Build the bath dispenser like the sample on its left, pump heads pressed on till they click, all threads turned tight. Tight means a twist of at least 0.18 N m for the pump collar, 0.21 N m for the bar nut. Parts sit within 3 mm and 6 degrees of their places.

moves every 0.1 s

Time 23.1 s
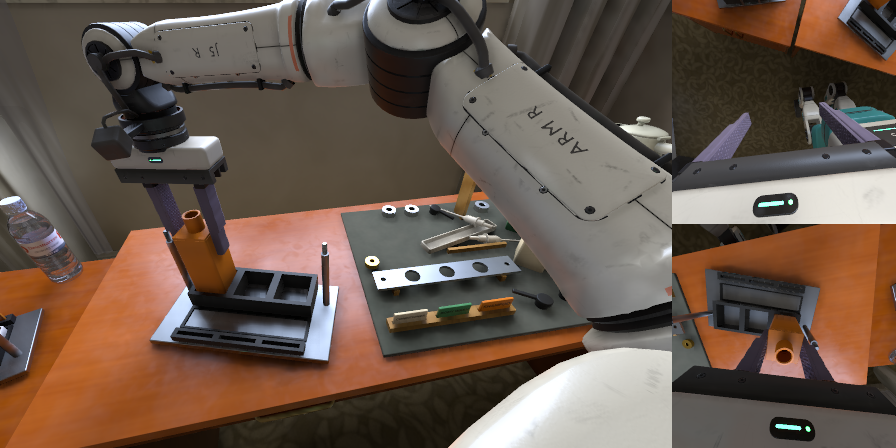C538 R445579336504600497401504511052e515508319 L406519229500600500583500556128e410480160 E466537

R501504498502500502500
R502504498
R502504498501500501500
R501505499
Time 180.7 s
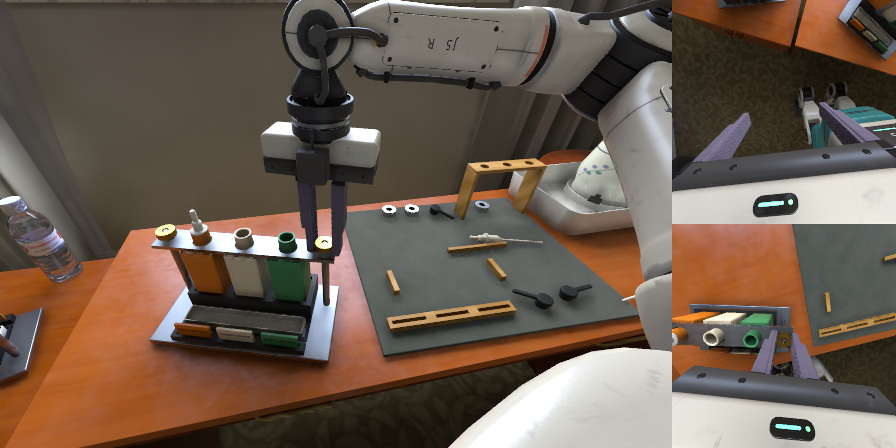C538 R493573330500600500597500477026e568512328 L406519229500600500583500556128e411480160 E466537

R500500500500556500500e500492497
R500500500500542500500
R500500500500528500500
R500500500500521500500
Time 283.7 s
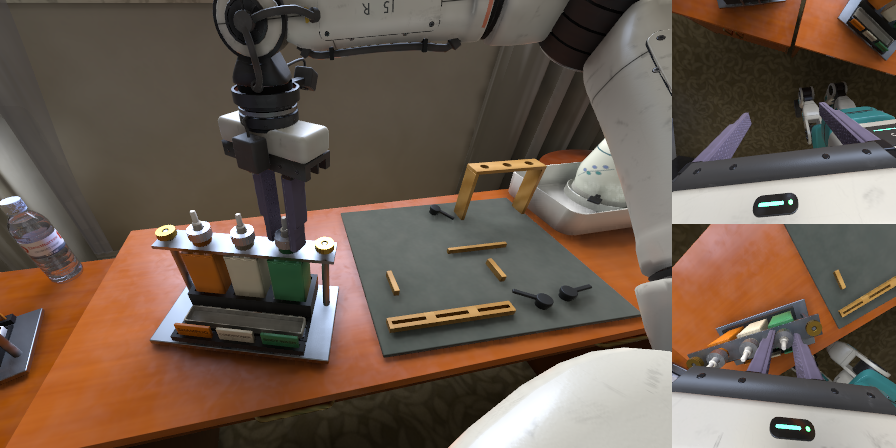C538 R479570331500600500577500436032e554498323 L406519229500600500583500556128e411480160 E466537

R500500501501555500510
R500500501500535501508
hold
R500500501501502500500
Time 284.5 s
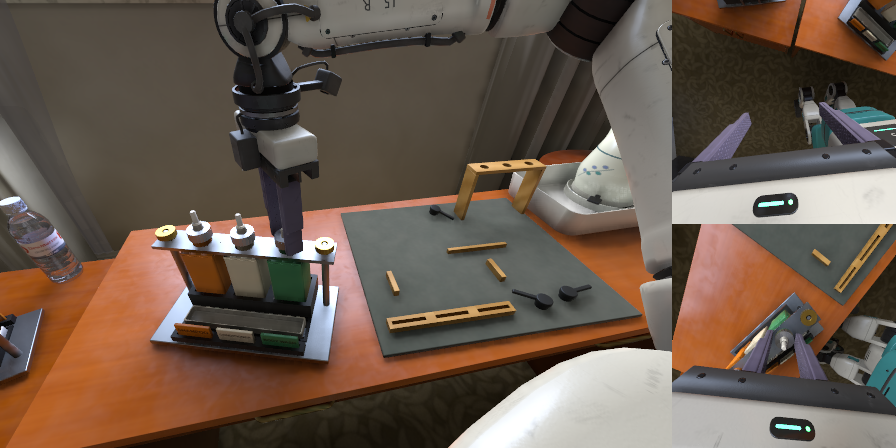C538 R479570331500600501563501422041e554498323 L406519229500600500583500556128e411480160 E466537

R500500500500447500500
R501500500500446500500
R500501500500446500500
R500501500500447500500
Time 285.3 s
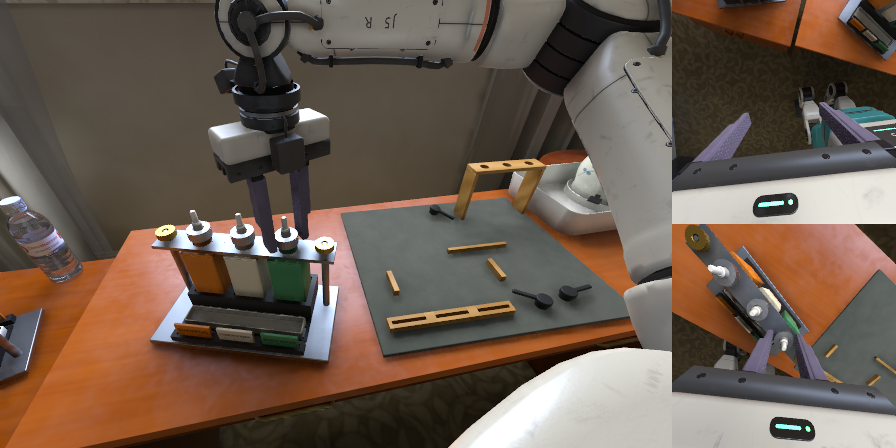C538 R479570331500600501575500566041e554506328 L406519229500600500583500556128e411480160 E466537

R500500500500450500483e500506503
R500500500500469500500
R500500500500489500500
hold
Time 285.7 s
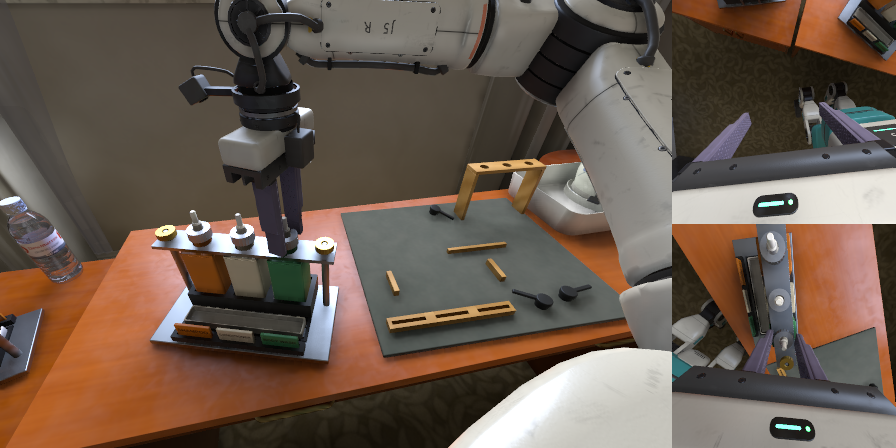C538 R479571331500600501536499593041e554508329 L406519229500600500583500556128e411480160 E466537

hold
hold
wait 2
R500500501500523500500
R500500501500546500500
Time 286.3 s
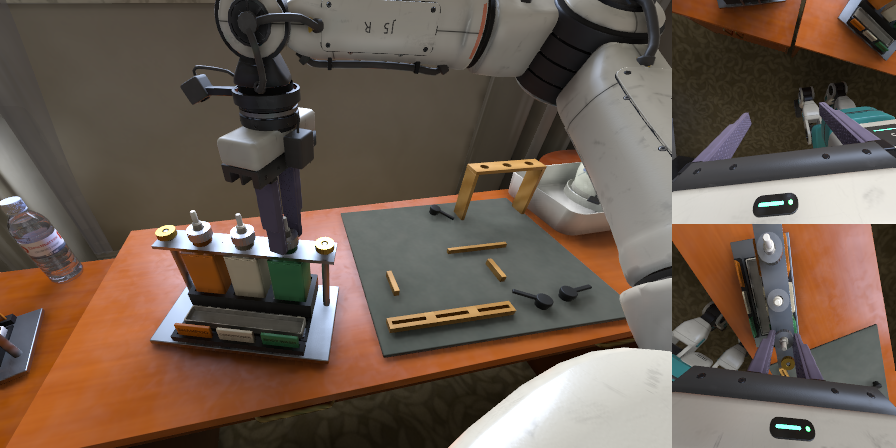C538 R479571331500600500547500588032e554508328 L406519229500600500583500556128e411480160 E466537

R500500501500555500500
R500500501500556500500e501488494
R500500501500555501500
R500500500500555501500
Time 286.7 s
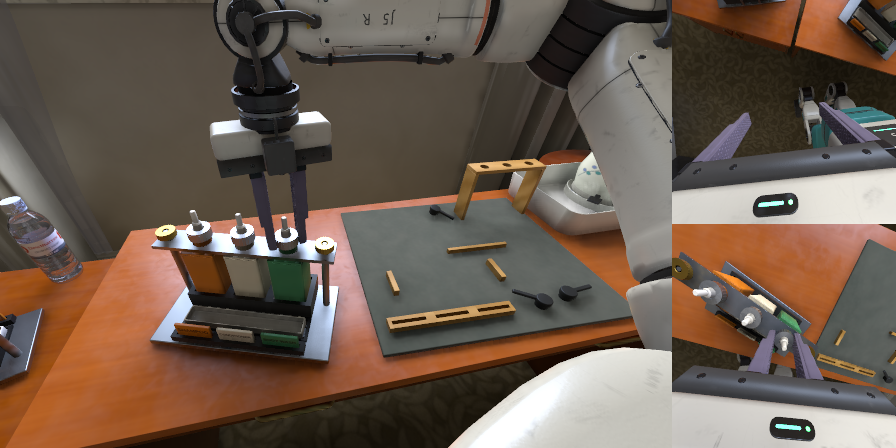C538 R479571331500600501597500525032e554504326 L406519229500600500583500556128e411480160 E466537

R500500500500555501500
R500500500500553501500
R500500500500500500500
hold
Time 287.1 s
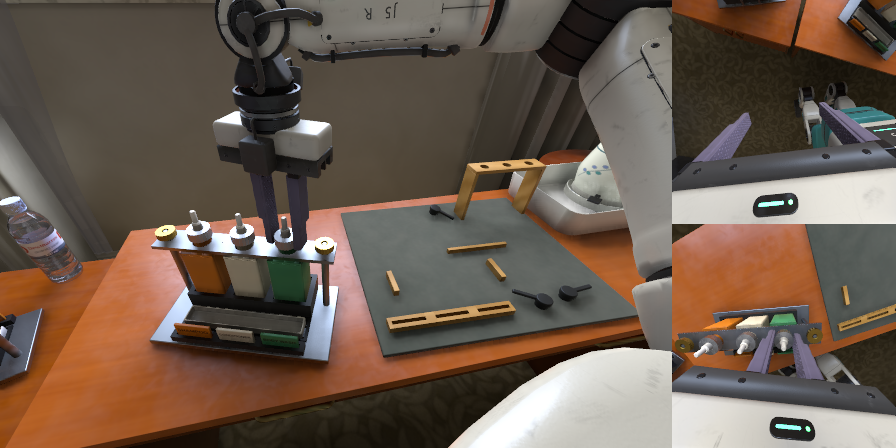C538 R479571331500600501597500476033e554502325 L406519229500600500583500556128e411480160 E466537

hold
hold
hold
R500500500500502500500
R500500500500516500500
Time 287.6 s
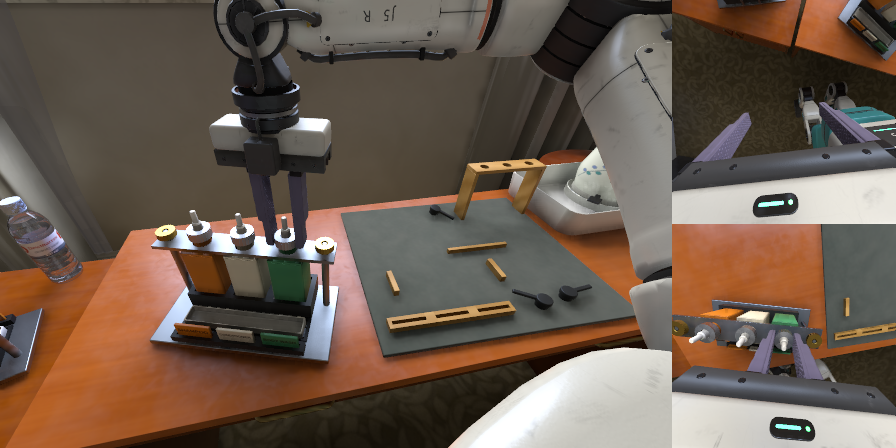C538 R479571331500600501599500483032e554502326 L406519229500600500583500556128e411480160 E466537

R500500500500532500500e499491495
R500500500500540500500
R500500500500543500500
R500500500500542500500
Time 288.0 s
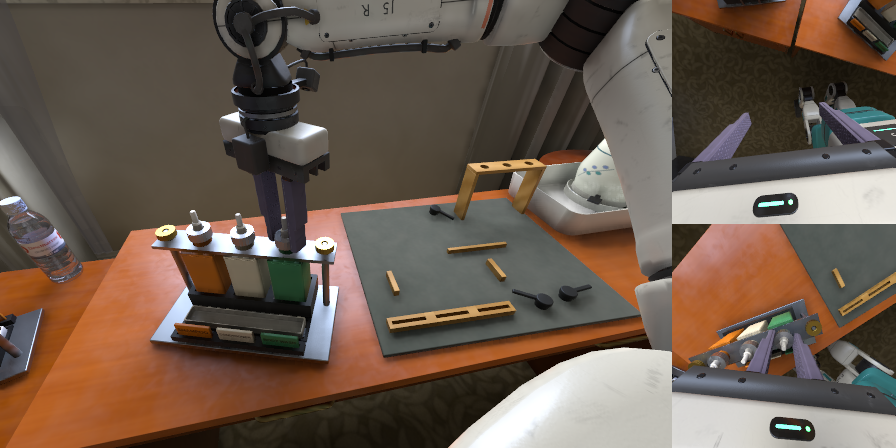C538 R479571331500600500577500436033e554499324 L406519229500600500583500556128e411480160 E466537

R500500499500539500510
R500500500500525500508
R500500500500510500500
hold
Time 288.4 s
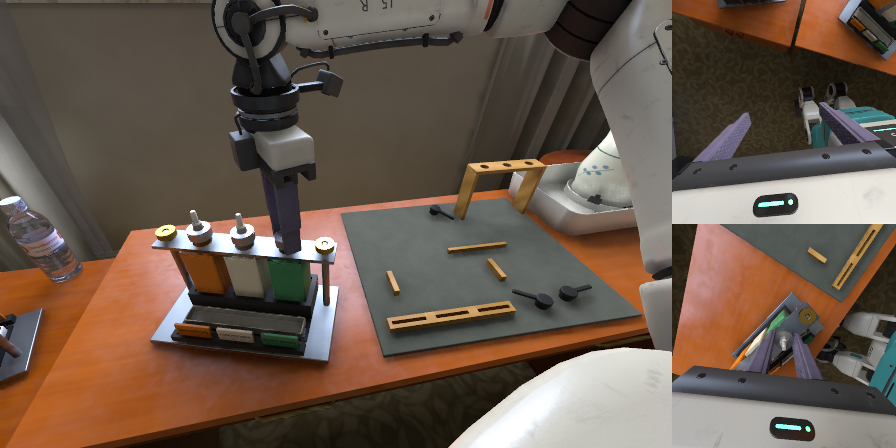C538 R479571331500600500550500413033e554497323 L406519229500600500583500556128e411480160 E466537

hold
hold
hold
hold
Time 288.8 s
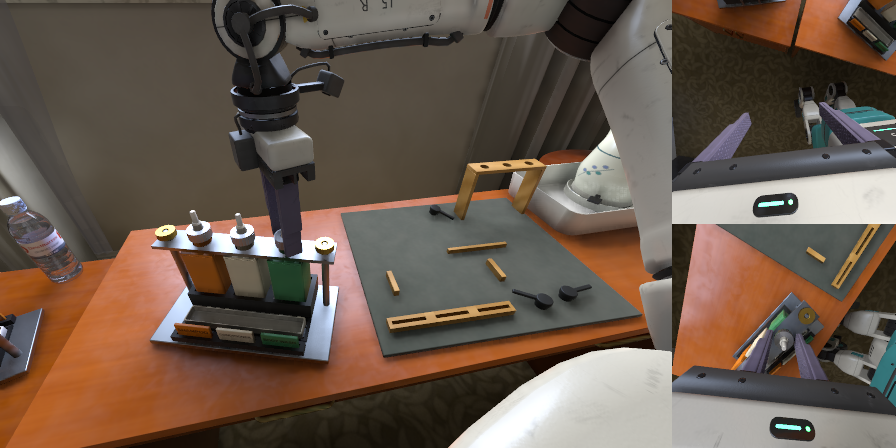C538 R479571331500600500549500413041e553497323 L406519229500600500583500556128e411480160 E466537

R500492500
R500483500
R500473500
R502468500500500500507
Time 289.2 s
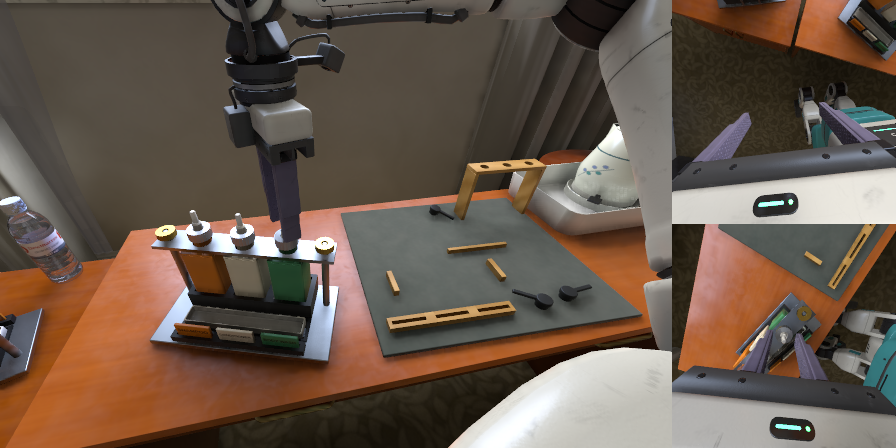C538 R479562331500600500549500413041e554495321 L406519229500600500583500556128e411480160 E466537

R507473503500499500500
R515485507500496500500
R525500512501491501500
R534513515501485501500e535512503
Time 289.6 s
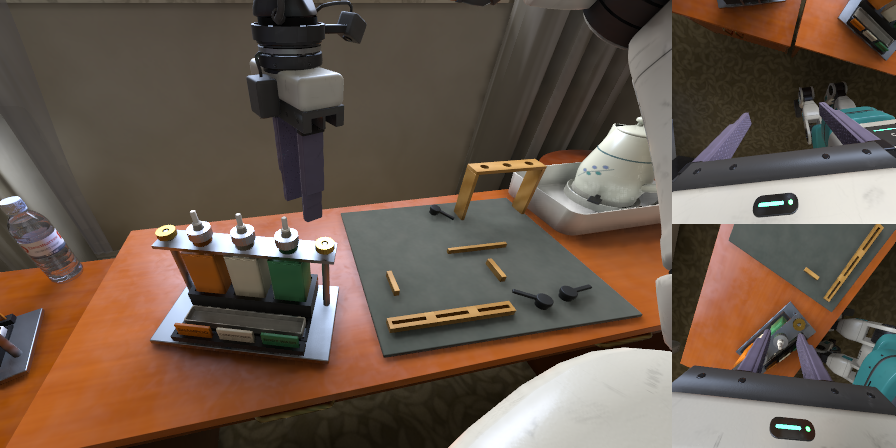C538 R486557334499600501554501416048e560495321 L406519229500600500583500556128e411480160 E466537

R540523518502475502500
R543529519504467502500
R546532517505462502500
R547532513505460502500
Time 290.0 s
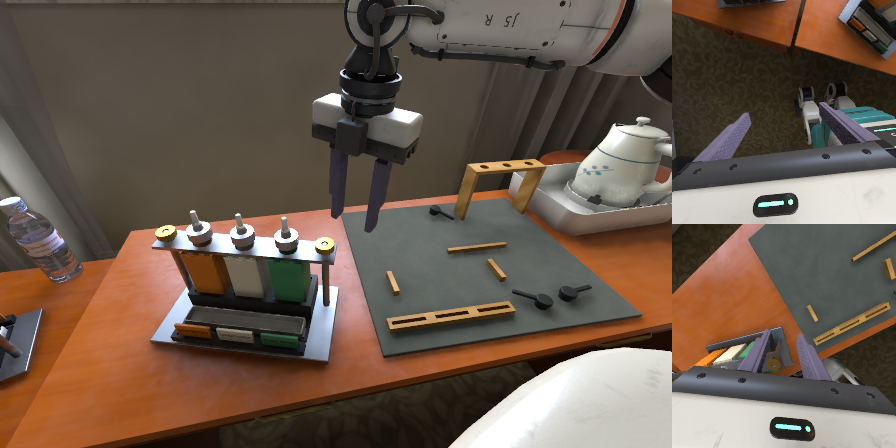C538 R504569342495600505586507449048e581507321 L406519229500600500583500556128e411480159 E466537

R551526507506459502500
R554518502507459501500
R557510497508460500500
R558505494508460499500
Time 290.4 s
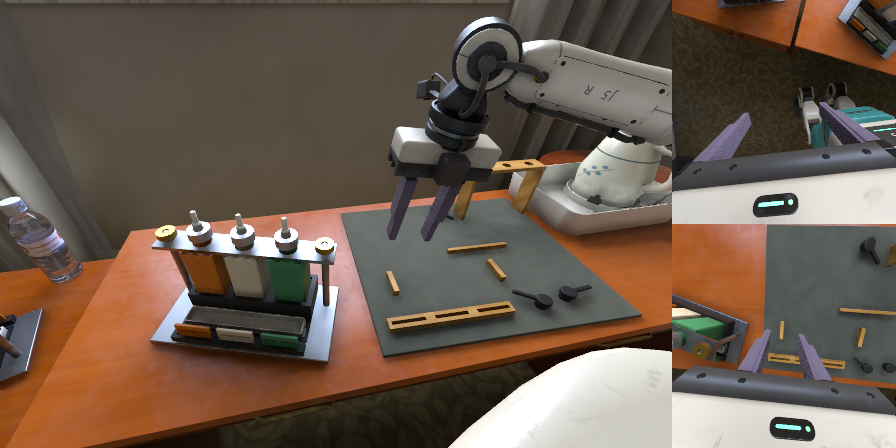C538 R531578343487599510598512516048e605528312 L406519229500600500583500556128e411480159 E466537

R558503491509460499500
R558502490509460498500e528559459
R557503489509463498500e520553457
R557505488508468498500e517539452
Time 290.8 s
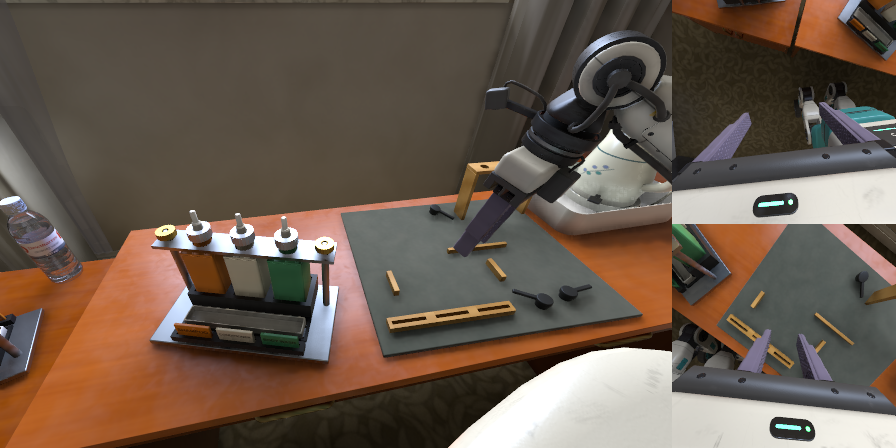C538 R552579339480597515577506564048e618553293 L406519229500600500583500556128e411480159 E466537

R558507485505478498500e516523448
R557509483503488498500e515510444
R556512483501495498500e513499442
R552515483e510490442
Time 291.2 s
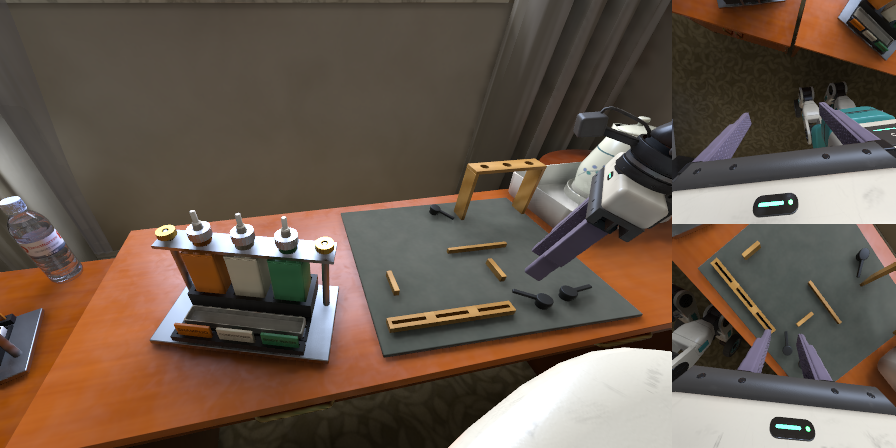C538 R580584331479596516561500579048e625560268 L406519229500600500583500556128e411480160 E466537

R541518486e506485450
R529520491e503485462
R514520497e501491478
R503517500e500498491
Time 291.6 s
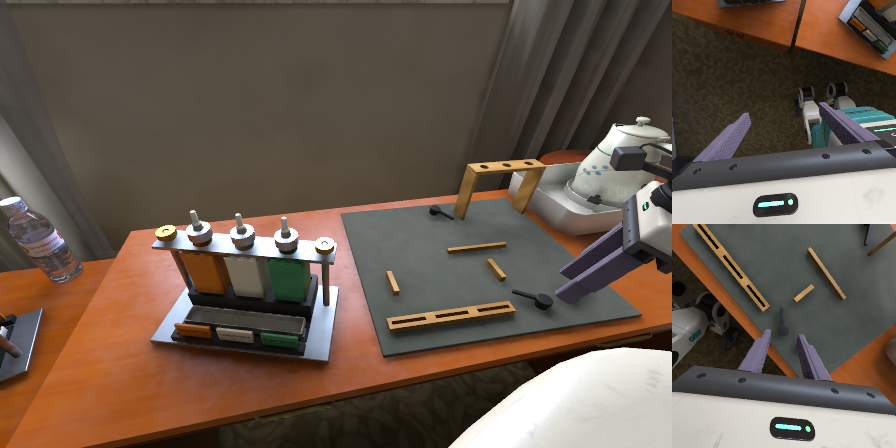C538 R590592328479596516561500579048e626555251 L406519229500600500583500556128e411480160 E466537

R498510501
hold
hold
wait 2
R498509502500499500500
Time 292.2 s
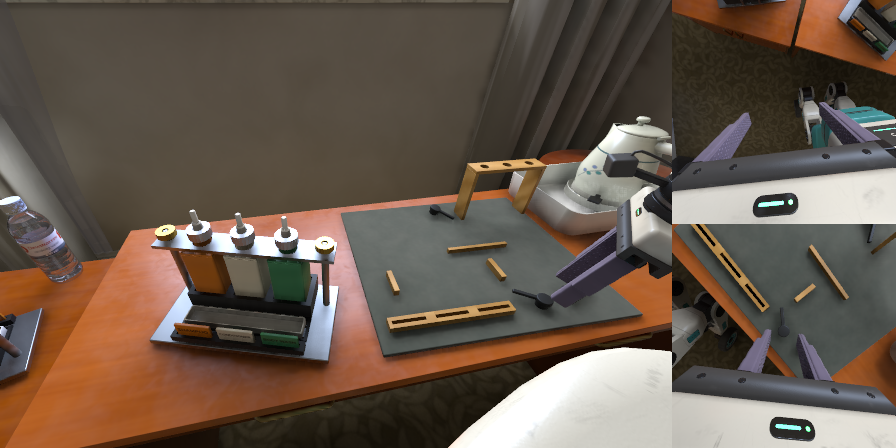C538 R590594328480597516561500579048e627554251 L406519229500600500583500556128e411480160 E466537

R497517503
R496520503
R496518503e499505499
R496515503
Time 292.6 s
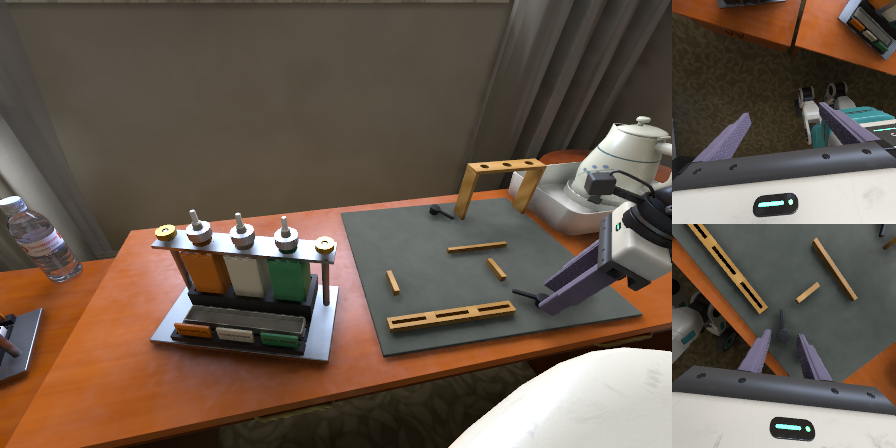C538 R588602330479597516560500580048e626555251 L406519229500600500583500556128e411480160 E466537

R497511502
R499506500
R500502500500500500460
R500500500500499500460
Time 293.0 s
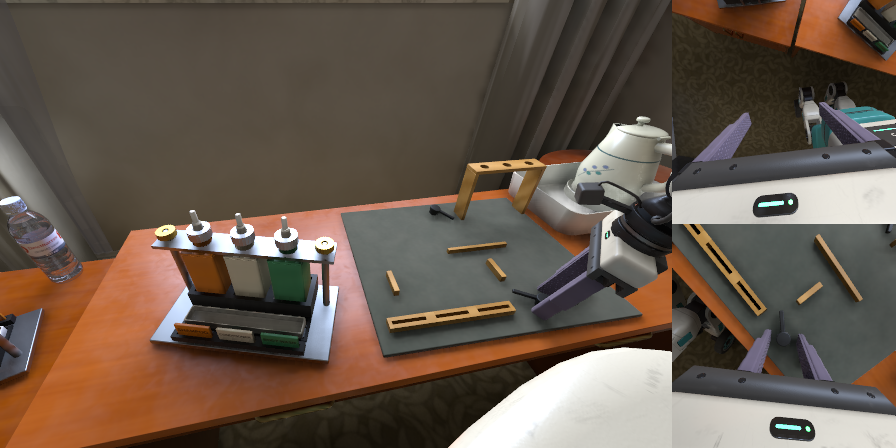C538 R588605330479597516560500580048e626556251 L406519229500600500583500556128e411480160 E466537

R500500500500499500460
R500500500500500500460
R500500500500501500475
hold
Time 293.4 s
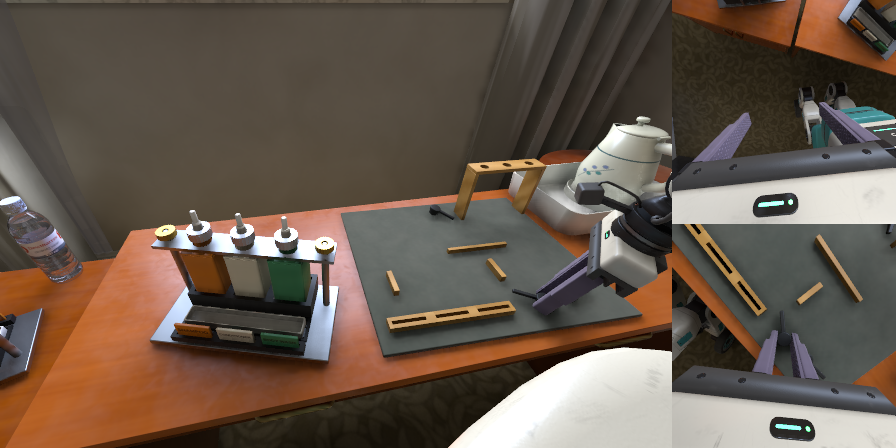C538 R587605330479597516560500580024e626556251 L406519229500600500583500556128e411480160 E466537

R500499500
R500492500
R499485501
R492481504
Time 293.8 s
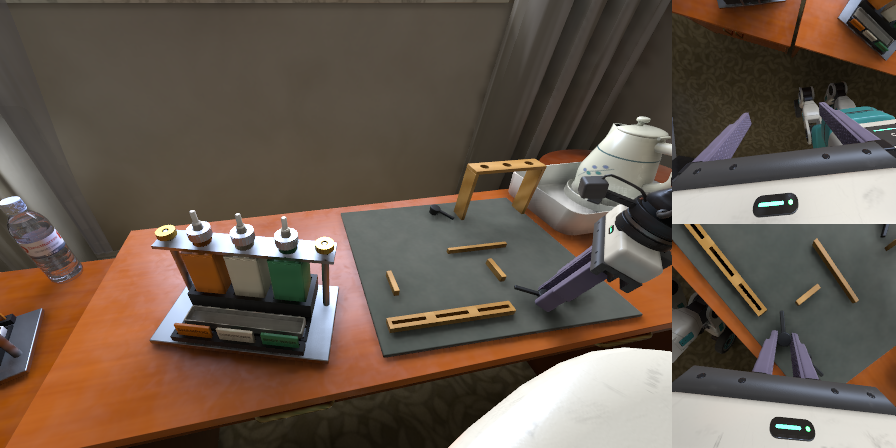C538 R587601330479597516560500580024e626555251 L406519229500600500583500556128e411480160 E466537

R482481507e502497519
R468480513e502495532
R457479517500499500500e500488545
R450479520500498500500e497485552
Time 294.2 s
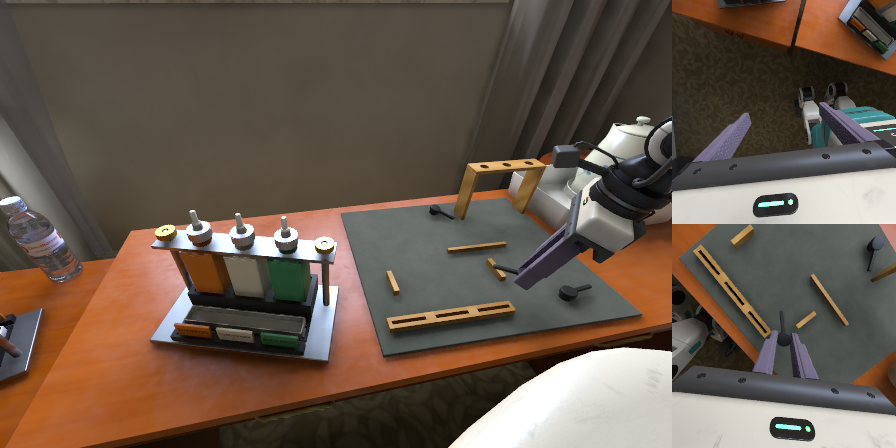C538 R575592336480597515560500580024e627551265 L406519229500600500583500556128e411480160 E466537

R447479521500496500500e491483558
R446480520500489498500e486481560
R446482519500481497500e478478562
R446482518500474496500
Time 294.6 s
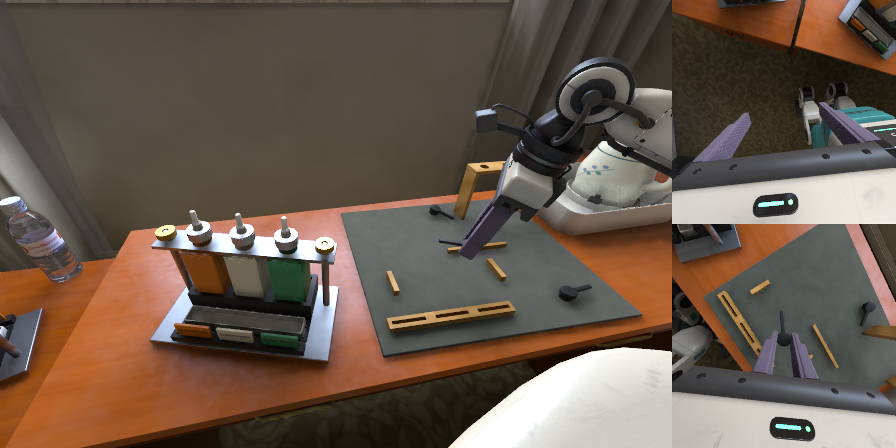C538 R551584344481597512546499589024e620543292 L406519229500600500583500556128e411480160 E466537

R445483517500470496500
R444483516500468497500
R444482514499467497500e453477547
R444481511499466498500
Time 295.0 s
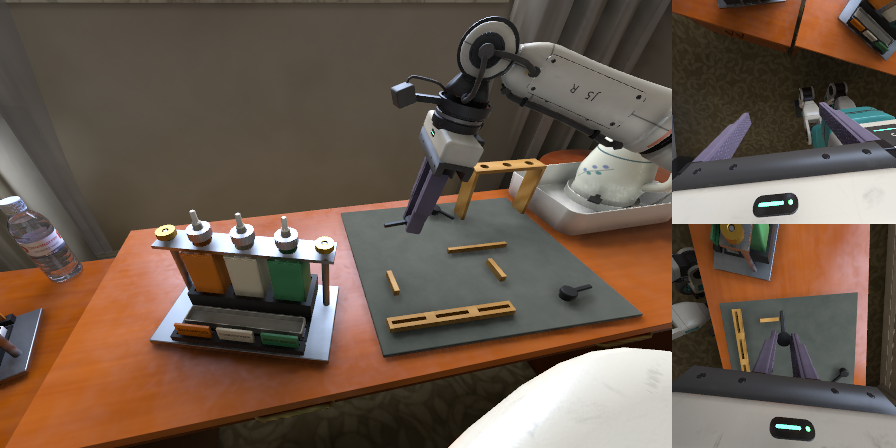C538 R530577350483598503506498600024e601533316 L406519229500600500583500556128e411480160 E466537

R443480508499466499500
R443479503499467500500
R444477499499467500500
R446474494498466501500
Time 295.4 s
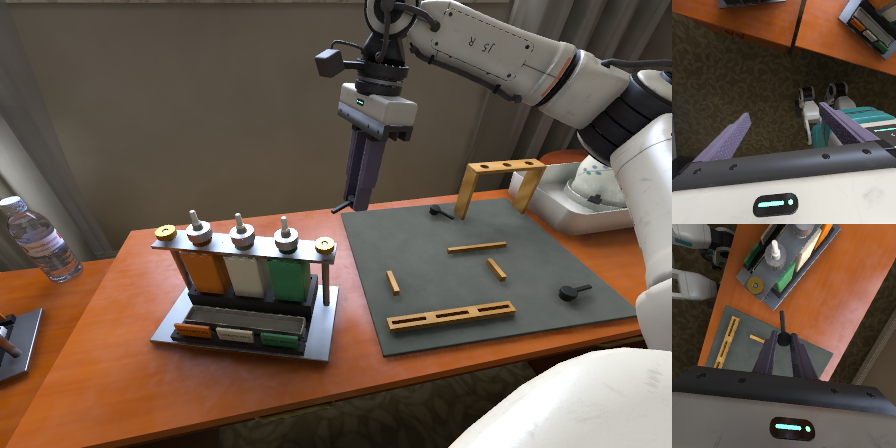C538 R505568353486599492457501590024e576525329 L406519229500600500583500556128e411480159 E466537

R447472490498466502500
R448472486498467504500e444476503
R448472483497468504500e445470495
R448473482497473504500e444472490
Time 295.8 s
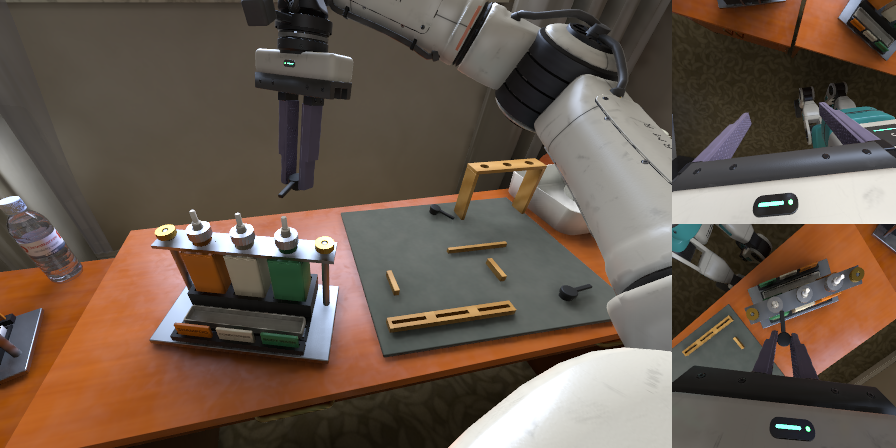C538 R479554347490598480415502552024e550514331 L406519229500600500583500556128e411480160 E466537

R447477481498479504500
R446486480499486503500
R446495479500493501500
R453506483500498501500
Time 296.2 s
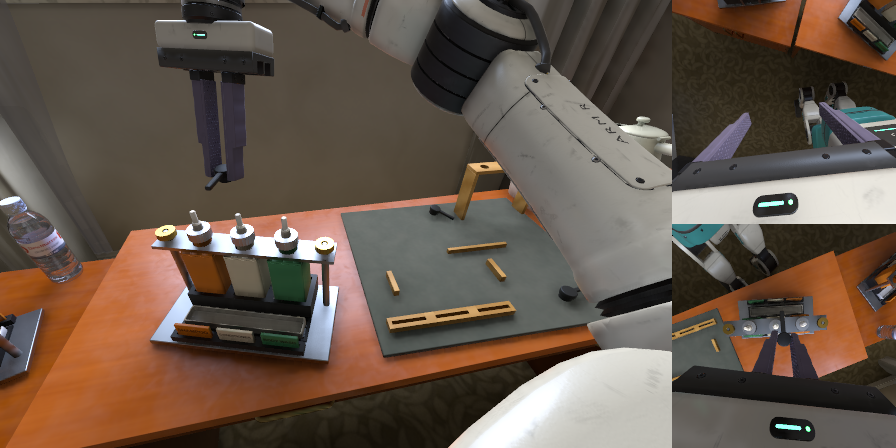C538 R456548338493597476405501531024e525509324 L406519229500600500583500556128e411480160 E466537

R464514487500500501500
R480517493
R491515497
R498509500
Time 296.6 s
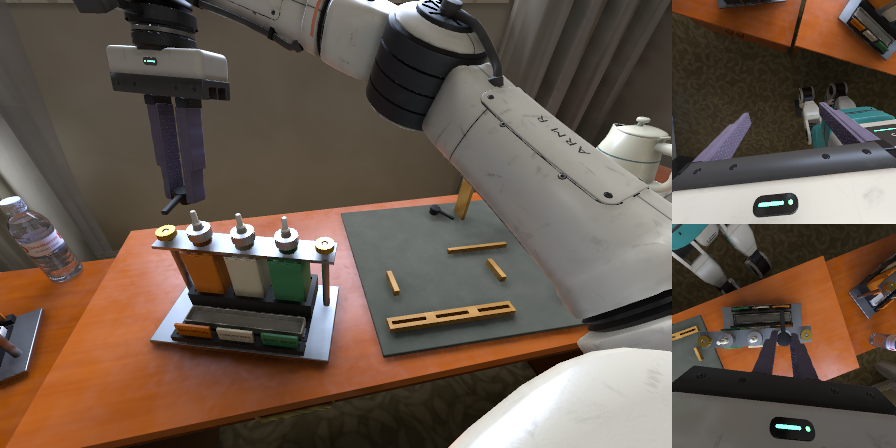C538 R446554334492597476405500531024e517512322 L406519229500600500583500556128e411480160 E466537

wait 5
R500500500
hold
hold
R500504501500501500500
